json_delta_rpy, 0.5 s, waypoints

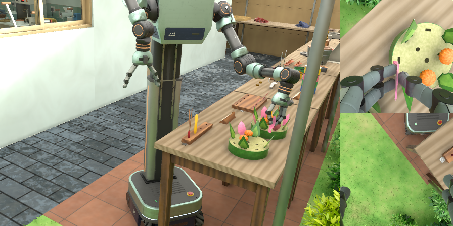R 402 -326 322, 0 0 -100, 0 100 0, 126, tips 0 -75 146, 12 74 147, -12 74 147. L 581 286 145, 7 -27 -96, -17 -95 26, 0, tips 0 10 145, 12 -7 146, -12 -7 147. Base. Camera 1762 -798 763, -85 38 -37, 39 92 6

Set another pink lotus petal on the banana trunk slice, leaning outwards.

{"right": {"position": {"x": -0.8, "y": 0.3, "z": 0.4}, "rotation": {"roll": 0.0, "pitch": -0.1, "yaw": 0.0}}, "left": {"position": {"x": 1.6, "y": -20.7, "z": -23.0}, "rotation": {"roll": -3.8, "pitch": 7.3, "yaw": -0.3}, "thumb": {"thumb_x": 0.0, "thumb_y": -4.2, "thumb_z": -1.8}, "index": {"index_x": 0.0, "index_y": 3.3, "index_z": -1.2}, "middle": {"middle_x": 0.0, "middle_y": 3.1, "middle_z": -1.6}}, "base": {"forward": 0.0, "left": -0.1, "turn_left": 0.0}}
